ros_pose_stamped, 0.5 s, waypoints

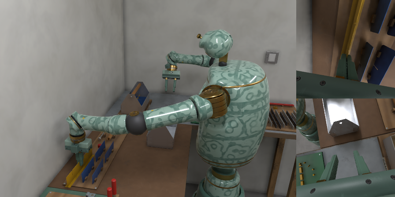R 403 -314 191, -9 47 -88, 99 17 -1, 38. L 612 393 40, 0 0 -100, -99 -13 0, 0. Base. Camera -59 1295 786, 33 -87 -37, -93 -36 1
right_pose: {position: {x: 0.4027, y: -0.3141, z: 0.1910}, orientation: {x: -0.626, y: -0.740, z: -0.155, w: 0.190}}
right_gripper: {position: 0.0384}
left_pose: {position: {x: 0.6120, y: 0.3930, z: 0.0400}, orientation: {x: 0.752, y: -0.659, z: -0.001, w: 0.002}}
left_gripper: {position: 0.0003}
base: {forward: 0.0000, left: 0.0000, turn_left: 0.000}

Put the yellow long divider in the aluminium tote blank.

right_pose: {position: {x: 0.4027, y: -0.3141, z: 0.1911}, orientation: {x: -0.626, y: -0.740, z: -0.155, w: 0.190}}
left_pose: {position: {x: 0.6066, y: 0.3829, z: 0.0921}, orientation: {x: 0.752, y: -0.659, z: 0.000, w: 0.001}}
left_gripper: {position: 0.0000}
base: {forward: 0.0001, left: -0.0001, turn_left: 0.000}
